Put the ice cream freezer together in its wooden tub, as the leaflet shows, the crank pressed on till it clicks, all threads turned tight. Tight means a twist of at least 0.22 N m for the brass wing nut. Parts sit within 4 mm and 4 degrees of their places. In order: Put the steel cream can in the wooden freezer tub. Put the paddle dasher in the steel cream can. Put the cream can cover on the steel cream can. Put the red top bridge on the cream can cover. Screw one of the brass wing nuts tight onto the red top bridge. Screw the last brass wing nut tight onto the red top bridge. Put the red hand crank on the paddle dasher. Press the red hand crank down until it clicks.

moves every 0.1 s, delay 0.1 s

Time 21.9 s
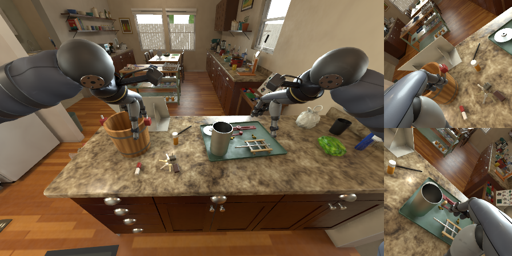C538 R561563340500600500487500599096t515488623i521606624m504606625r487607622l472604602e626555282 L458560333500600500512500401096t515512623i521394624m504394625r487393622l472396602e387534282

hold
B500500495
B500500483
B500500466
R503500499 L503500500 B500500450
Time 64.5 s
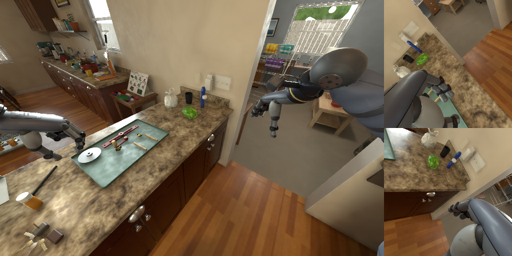C538 R561563340500600500487500599096t515488623i521606624m504606625r487607622l472604602e626555282 L414566309499600500430500429029t515476624i524431625m506431625r490460566l479461559e361545227

hold
hold
hold
L500501501
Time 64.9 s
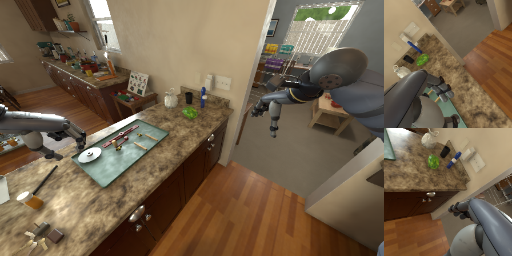C538 R561563340500600500487500599096t515488623i521606624m504606625r487607622l472604602e626555282 L415566309500600501430501429029t515476624i524431625m506431625r490460566l479461559e362545228

hold
hold
hold
hold
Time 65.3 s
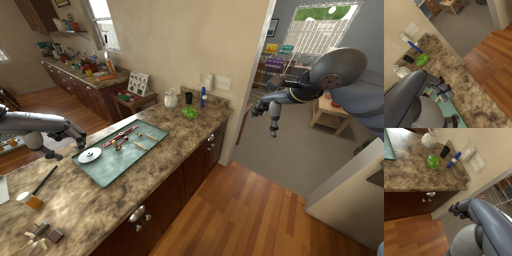C538 R561563340500600500487500599096t515488623i521606624m504606625r487607622l472604602e626555282 L414566310500600501430501429029t515476624i524431625m506431625r490460566l479461559e362545228

hold
B498500504
B494500516
B488500533
R498499498 L498499497 B482499549
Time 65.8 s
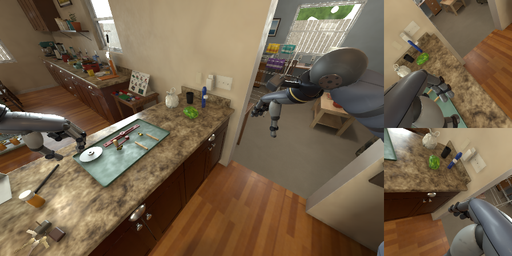C538 R561563340500600500487500599096t515488623i521606624m504606625r487607622l472604602e626555281 L414567309500600500430500429029t515476624i524431625m506431625r490460566l479461559e361545227

R497498497 L497499496500499500500 B477499561
L498499496 B474498567
B474498567
B475499563
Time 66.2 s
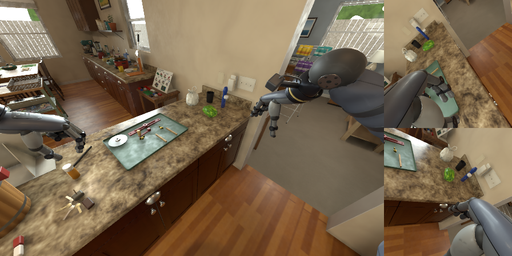C538 R561563340500600500487500599096t515488623i521606624m504606625r487607622l472604602e626555282 L414567309500600500430500428029t515476624i524431625m506431625r490460566l479461559e362545228

B479499554
B483499543
B489500528
L501501503 B496500511
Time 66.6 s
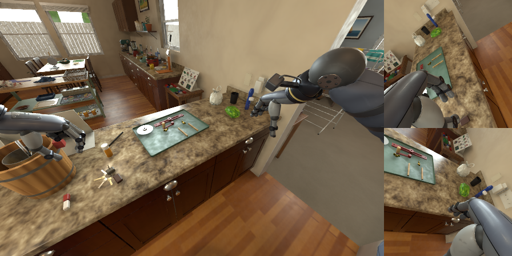C538 R561563340500600501487500599096t515488623i521606624m504606625r487607622l472604602e626555283 L414566309500600500430500428029t515476624i524431625m506431625r490460566l479461559e362546228

R502501501 L502501503500501500500 B503500507
B508500514
B512500526
R498500502 B516500537
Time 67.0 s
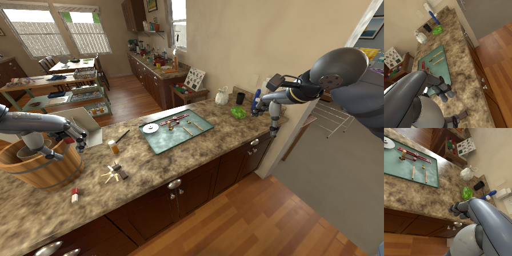C538 R561563340500600501487499599096t515488623i521606624m504606625r487607622l472604602e626555282 L414566310500600501430500429029t515476624i524431625m506431625r490460566l479461559e361545228

B521501546
R497500501 L497500500 B525501555
B528501561
B530502567
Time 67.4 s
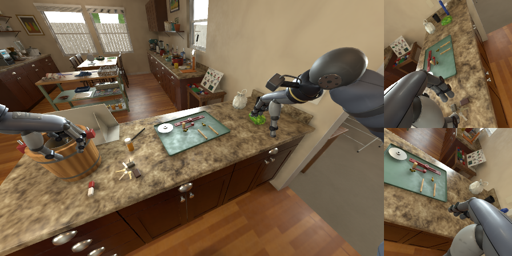C538 R561563340500600501487499599096t515488623i521606624m504606625r487607622l472604602e626555283 L414566310500600501430500429029t515476624i524431625m506431625r490460566l479461559e362546228

L500500500 B533502574
R498499499 L498500499500499500500 B535502577
R497499500 B536503579
B536503581
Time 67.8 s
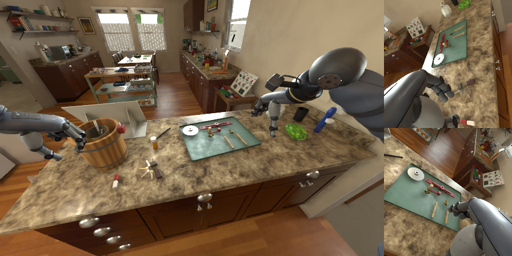C538 R561563340500600500487500599096t515488623i521606624m504606625r487607622l472604602e625555283 L414566309500600501430500428029t515476624i524431625m506431625r490460566l479461559e361546228

B536503580
L500500499 B536503577
B534503574
B532502569
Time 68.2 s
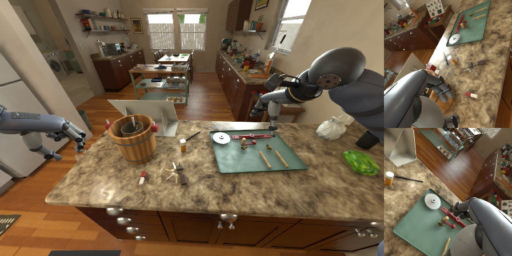C538 R561563340500600500487500599096t515488623i521606624m504606625r487607622l472604602e625555283 L414566309500600500430500428029t515476624i524431625m506431625r490460566l479461559e362546227

B529502563
B526502558
R501499498 B523501550
B519501540
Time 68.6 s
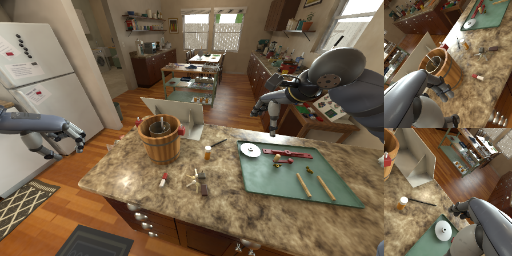C538 R561563340500600500487500599096t515488623i521606624m504606625r487607622l472604602e626555282 L414567309500600500430500428029t515476624i524431625m506431625r490460566l479461559e362546227

B514501531
R502500498 L502499499 B509501522
L502499499500501500500 B505501510
hold
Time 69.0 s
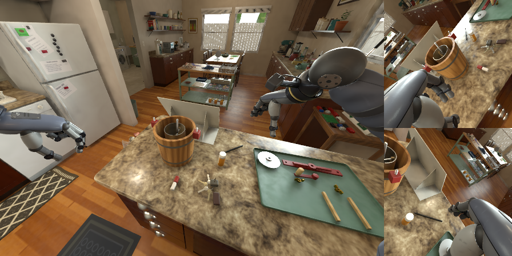C538 R561563340500600500487500599096t515488623i521606624m504606625r487607622l472604602e626555282 L414567309500600500430500428029t515476624i524431625m506431625r490460566l479461559e362546227

hold
hold
hold
hold
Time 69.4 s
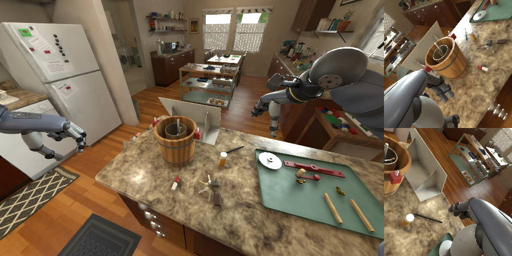C538 R561563340500600500487500599096t515488623i521606624m504606625r487607622l472604602e626555282 L414566310500600500430500429029t515476624i524431625m506431625r490460566l479461559e361545228

B500500500
R499500499500500501500
R498501498499500503500
R495501497498501505500
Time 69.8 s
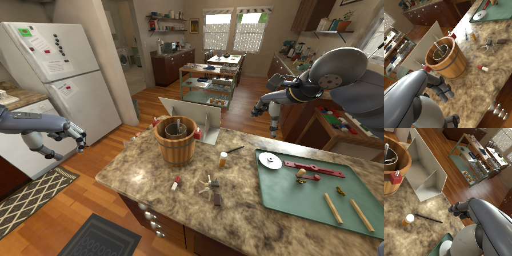C538 R561563340500600500487500599096t515488623i521606624m504606625r487607622l472604602e626555282 L414566310500600500430500429029t515476624i524431625m506431625r490460566l479461559e362545228

R492502496496502507500
R488502495495502510500e502499498
R486502493493503514500e504498495
R484501491492504516500e504499494
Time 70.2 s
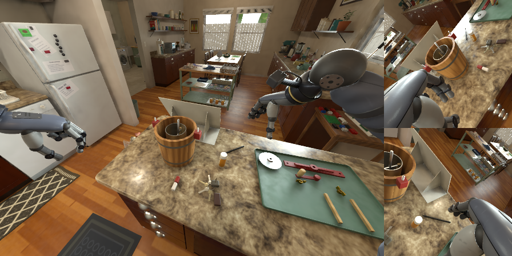C538 R557564338489599495489504599096t515488623i521606624m504606625r487607622l472604602e626556282 L414567310500600500430500429029t515476624i524431625m506431625r490460566l479461559e362545228

R482500489490505518500e504500494
R480498488488506521500e505499493
R478495487485508523500e505500492
R477491486482509525500e505499491 Le500501500
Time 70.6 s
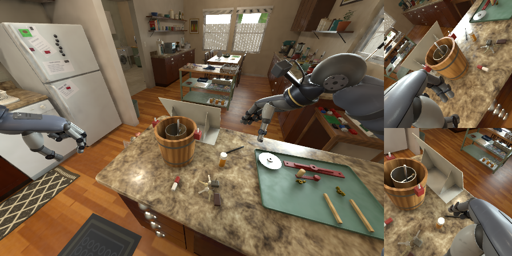C538 R548564333462591483494516598096t515488623i521606624m504606625r487607622l472604602e628556279 L414567310500600500430500429029t515476624i524431625m506431625r490460566l479461559e362546228

R477487486480510527500e505500489
R478482487477512529500e504500488
R479478488473514530500e505499487
R482474489470515531500e506499487
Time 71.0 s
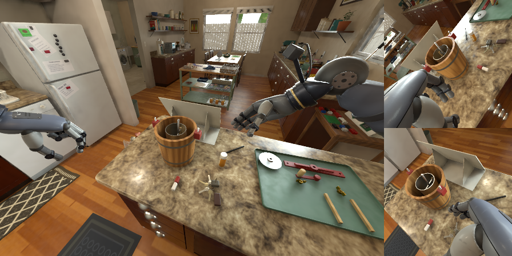C538 R537557326427561468497543590096t515488623i521606624m504606625r487607622l472604602e630555275 L414566310500600500430500429029t515476624i524431625m506431625r490460566l479461559e362545228

R485470492467515532500e505501487
R489467496464515533500e505500486
R494466500460515533500e506498485 Le501499500
R498467504457515532500e506498485
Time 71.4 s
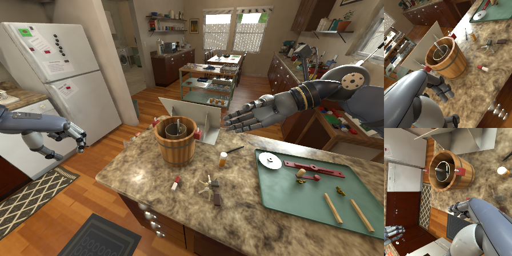C538 R529542323404503472485578561096t515488623i521606624m504606625r487607622l472604602e632555270 L414567310500600500430500429029t515476624i524431625m506431625r490460566l479461559e362545228

R503471508454514532500e504500485
R507476512452513532500e504500484
R511483517450513532500e504500484
R514490520449513532500e503500484
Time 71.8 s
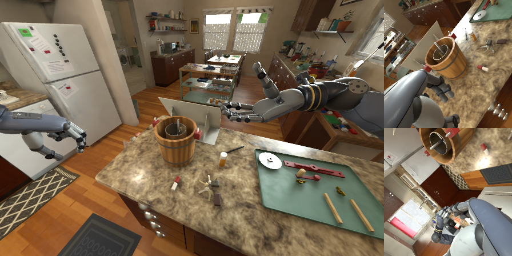C538 R530527328414450510451587508096t515488623i521606624m504606625r487607622l472604602e634554263 L414567310500600500430500429029t515476624i524431625m506431625r490460566l479461559e362545228

R517498523447512532500e504500485
R519505527446512533500
R521511529446514534500
R523516530447516534500
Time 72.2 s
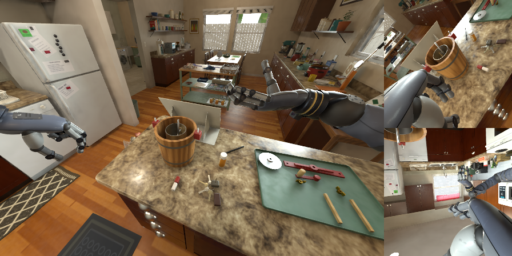C538 R538526340448448568415541467096t515488623i521606624m504606625r487607622l472604602e636555257 L414567310500600500430500429029t515476624i524431625m506431625r490460566l479461559e362545228

R523518528450516532500
R521519525455516529500
R519518520460517526500
R517517514463517523500
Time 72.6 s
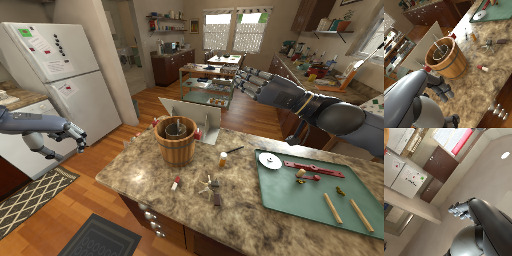C538 R549535354484498599405474484096t515488623i521606624m504606625r487607622l472604602e636555256 L414567310500600500430500429029t515476624i524431625m506431625r490460566l479461559e362545228

R514517508466516521500
R511517503468516519500e498496508 Le501500500
R510518498469516518500
R508518493471515516500
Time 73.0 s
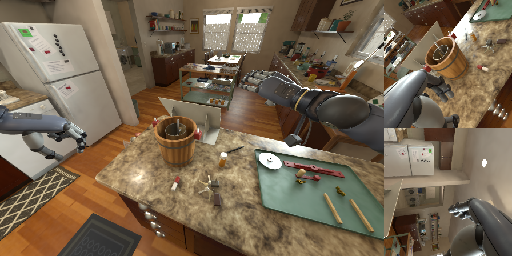C538 R556546358500547588420448528096t515488623i521606624m504606625r487607622l472604602e636554259 L414567310500600500430500429029t515476624i524431625m506431625r490460566l479461559e362545228

R506520489473515514500
R505518486474514512500
R505517483475513510500
R504516481477513508500
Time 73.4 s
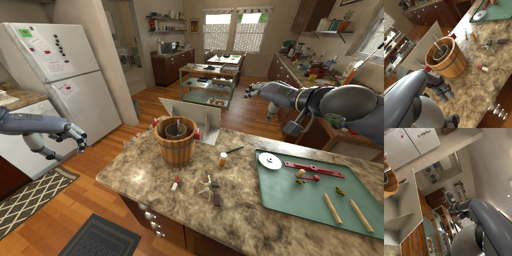C538 R560556352502579561442452566096t515488623i521606624m504606625r487607622l472604602e635553262 L414567310500600500430500429029t515476624i524431625m506431625r490460566l479461559e362545228

R503514479479512507500
R502512479480511506500
R503510480482510504500
R503509481484509503500
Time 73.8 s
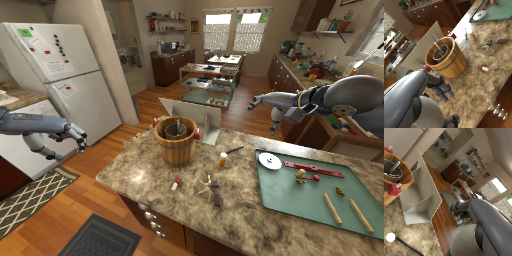C538 R561563342501595531461471587096t515488623i521606624m504606625r487607622l472604602e634553265 L414567310500600500430500429029t515476624i524431625m506431625r490460566l479461559e362545228

R503507482486508502500
R502505483488507501500
R502504486490506500500
R501503488491505500500
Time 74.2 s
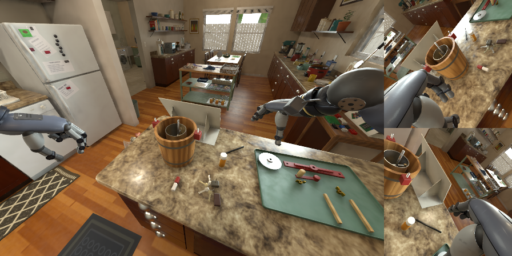C538 R562566334500599511473490596096t515488623i521606624m504606625r487607622l472604602e633552267 L414567310500600500430500429029t515476624i524431625m506431625r490460566l479461559e362545228

R501502491493503500500
R502502494496502500500
R501501496498501500500
R501500498499501500500
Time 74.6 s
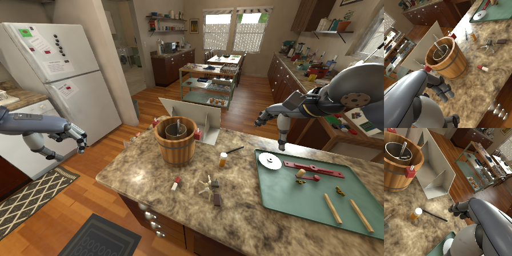C538 R563567329500600501478499597096t515488623i521606624m504606625r487607622l472604602e633551268 L414567310500600500430500429029t515476624i524431625m506431625r490460566l479461559e362545228

R500500500
hold
hold
hold
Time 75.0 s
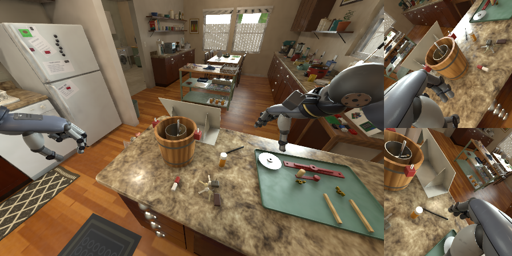C538 R563567329500600500479500598096t515488623i521606624m504606625r487607622l472604602e633551268 L414567310500600500430500429029t515476624i524431625m506431625r490460566l479461559e362545228

Rt500497499i500504498m500502499
Rt499489495i500513494m500508496r500505498l500502499
Rt498482490i500519488m500515491r500512493l499507495
Rt503480486i500520486m500516489r500520486l498515488
Rt500486488i500513489m500515488r500515489l498516485
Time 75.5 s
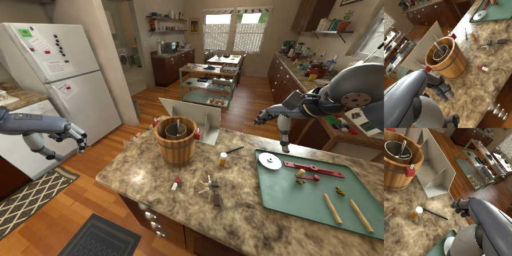C538 R563567329500600500479500598096t514474617i521619617m504617619r487615618l472608600e633551268 L414567310500600500430500429029t515476624i524431625m506431625r490460566l479461559e362545228

Rt502492492i500507492m500511491
Rt497497496i500503496r500506494
Rt500499498l500504496
R502502501t500503503i500496504m500495504r500495504l501495505
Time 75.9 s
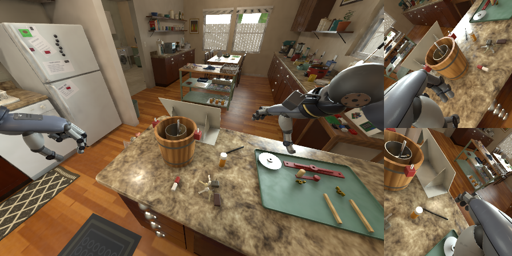C538 R563567329500600500479500598096t515464606i521629607m504630609r487628606l470620589e633551268 L414567310500600500430500429029t515476624i524431625m506431625r490460566l479461559e362545228

R509512507t501511509i500488510m500487510r500489509l501488510
R519525514t500512510m500487510r500489509l501489510
R526535520500499500500t500511508i500487509m500488509r500488508l501489508
R531540524t500507504i500488508m500488508r500489507l501490507
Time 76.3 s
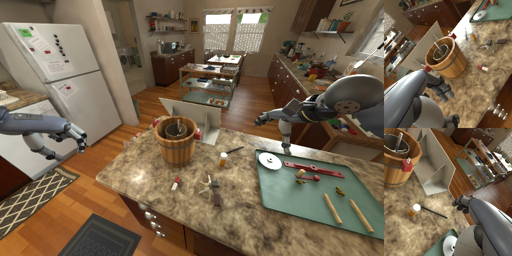C538 R568575333500600500479500598096t515474615i521619616m504618618r487619614l471610598e634553264 L414567310500600500430500429029t515476624i524431625m506431625r490460566l479461559e362545228

R532542525t500505502i500488507m500488506r500489507l501490506
R532542525501499500500t500504502i500487506m500487504r500489504l500492505
R531542525t500505503i500487503m500487501r500488502l500494503
R532543525t500507504i500490501m500488500r500488500
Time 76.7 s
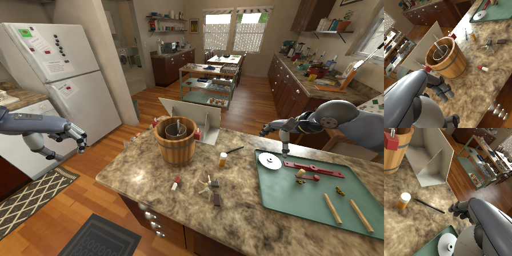C538 R582593344500600500477500597096t515481619i521604625m504603625r487605622l472599605e636555257 L414567310500600500430500429029t515476624i524431625m506431625r490460566l479461559e362545228

R532543525500499500500t500507504i500488500m500488500r500488500l500494503
R532542526t500511504i500496500m500495500r500495500l500494502
R531542526501499500500t500511502i500495500m500495500r500495500l500499501
R531543525t500510501i500497500r500497500l500498501
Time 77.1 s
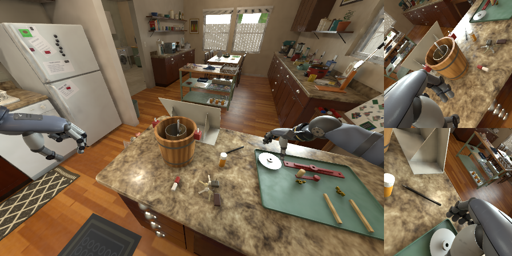C538 R596611355500600499476501597086t515491624i521592626m504591625r488593622l472592608e636557259 L414567310500600500430500429029t515476624i524431625m506431625r490460566l479461559e362545228

R531543525t500512500
R531541525501499500500t500509501i500495500m500497500
R527537522t500503500i500499500m500499500
R522530518t500506500i500497500m500498500e493509519
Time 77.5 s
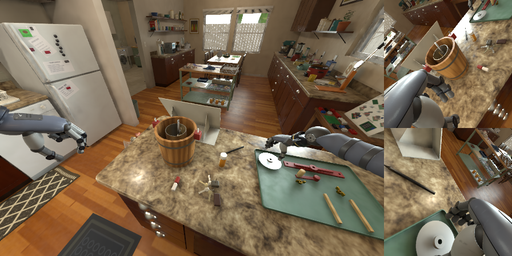C538 R609629365500600500474500597069t515504625i521587625m504588625r488590622l472591609e633562266 L414567310500600500430500429029t515476624i524431625m506431625r490460566l479461559e362545228

R513517511t500501499i500502500m500501500
hold
Rt500498500
hold
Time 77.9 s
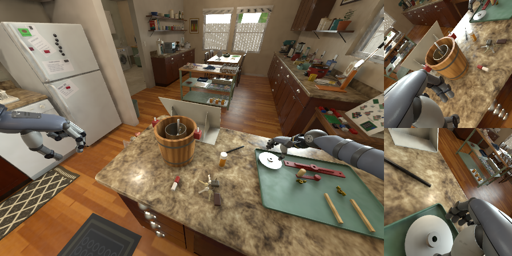C538 R614635369500600500474500597068t515506624i521588625m504588625r488590622l472591609e631563271 L414566309500600500430500429029t515476624i524431625m506431625r490460566l479461559e362545228

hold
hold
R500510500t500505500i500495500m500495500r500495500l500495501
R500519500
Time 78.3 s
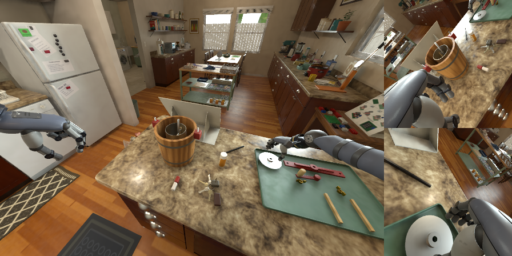C538 R614635369500600500474500597069t515505624i521588625m504588625r488590622l472591609e631563271 L414566310500600500430500429029t515476624i524431625m506431625r490460566l479461559e362545228

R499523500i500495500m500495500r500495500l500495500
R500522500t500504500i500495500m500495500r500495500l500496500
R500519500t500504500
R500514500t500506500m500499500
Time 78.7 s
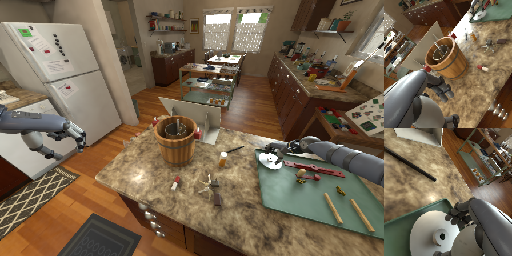C538 R613645369500600500474500597056t515510624i521582625m504582625r488583622l472584609e630566273 L414566310500600500430500429029t515476624i524431625m506431625r490460566l479461559e362545228

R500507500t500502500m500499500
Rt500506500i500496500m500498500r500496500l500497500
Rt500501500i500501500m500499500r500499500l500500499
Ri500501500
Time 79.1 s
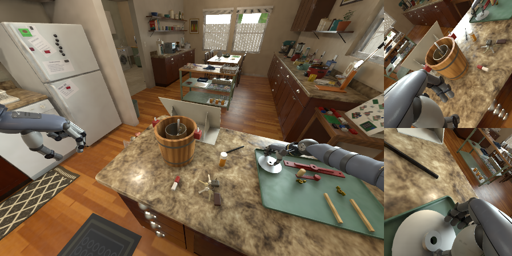C538 R614647369500600500474500597051t515514625i521579625m504580625r488579622l472581610e630567274 L414566310500600500430500429029t515476624i524431625m506431625r490460566l479461559e362545228

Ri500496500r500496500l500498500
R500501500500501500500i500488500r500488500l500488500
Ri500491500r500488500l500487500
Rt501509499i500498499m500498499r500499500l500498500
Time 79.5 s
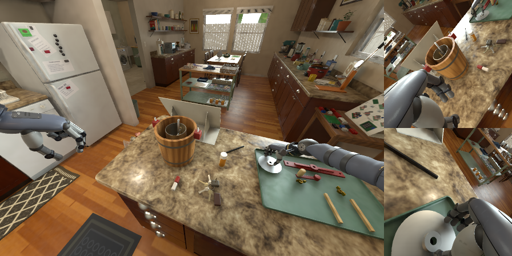C538 R614647369500600500475500597050t515512624i521574626m504580625r488572622l472575609e630567274 L414566310500600500430500429029t515476624i524431625m506431625r490460566l479461559e362545228

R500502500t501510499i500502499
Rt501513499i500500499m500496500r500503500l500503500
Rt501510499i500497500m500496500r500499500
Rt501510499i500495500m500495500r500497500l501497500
